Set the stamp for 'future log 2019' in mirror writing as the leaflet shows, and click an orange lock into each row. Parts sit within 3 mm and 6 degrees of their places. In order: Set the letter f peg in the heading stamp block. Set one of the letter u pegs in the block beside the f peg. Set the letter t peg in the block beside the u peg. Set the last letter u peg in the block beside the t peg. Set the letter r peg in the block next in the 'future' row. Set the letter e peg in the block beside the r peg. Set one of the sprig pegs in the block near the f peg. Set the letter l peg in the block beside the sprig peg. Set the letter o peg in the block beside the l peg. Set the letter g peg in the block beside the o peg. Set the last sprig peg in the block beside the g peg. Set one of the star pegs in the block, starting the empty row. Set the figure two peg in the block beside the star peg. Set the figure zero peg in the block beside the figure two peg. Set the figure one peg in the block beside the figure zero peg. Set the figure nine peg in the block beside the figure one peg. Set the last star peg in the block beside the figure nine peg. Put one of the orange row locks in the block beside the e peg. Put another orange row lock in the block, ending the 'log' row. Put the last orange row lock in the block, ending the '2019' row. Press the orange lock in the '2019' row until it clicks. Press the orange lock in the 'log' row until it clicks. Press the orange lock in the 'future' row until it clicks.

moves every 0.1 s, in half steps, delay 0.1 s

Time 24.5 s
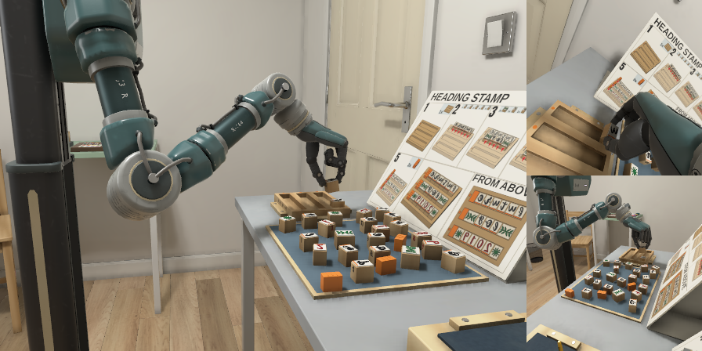C511 R539546468516599504597484519010t515529624i515564625m507545562r490543555l478542551e455536406

R500502508
R498500502
hold
hold
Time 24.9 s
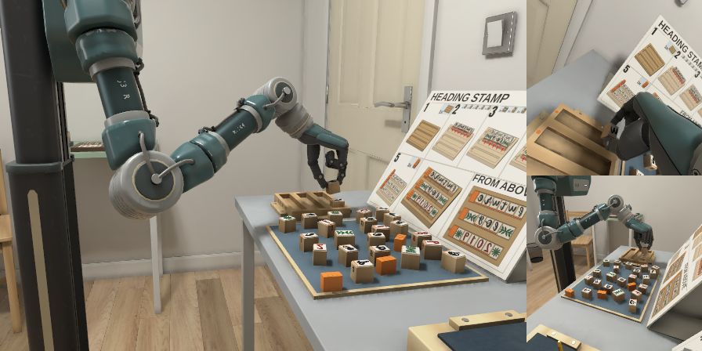C511 R539546469516599505597483519010t515529624i515564625m507545562r490543555l478542551e455536407

R498510500502502500500
R498520500502504502500
R498522500
R498518502
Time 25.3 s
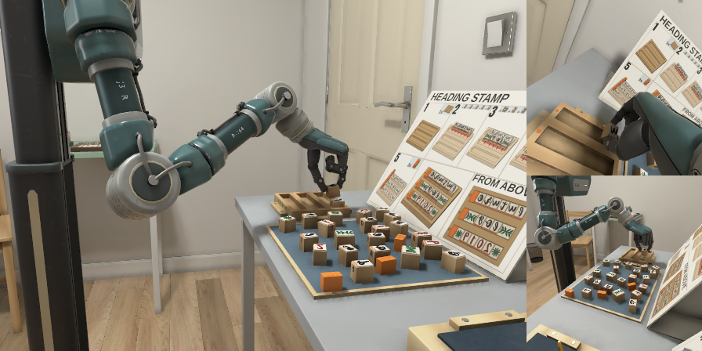C511 R540549469516599506597484517010t515529624i515564625m507545562r490543555l478542551e453536407

R498514502
R496510501
R494506499e498498490
R494504499
